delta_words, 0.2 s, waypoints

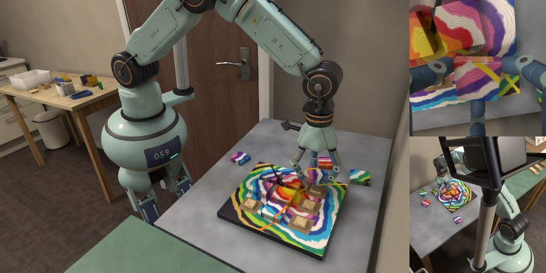R 239 455 578, 1 100 1, 98 -1 21, 52, tips 0 -35 146, 30 17 146, -29 17 146. Base. Camera 525, -5 48 88, 99 11 0

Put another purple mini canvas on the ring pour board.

R right 4 down 9 near 11 ccw 10 close 14t500505499i495496498m503498499 B500500500
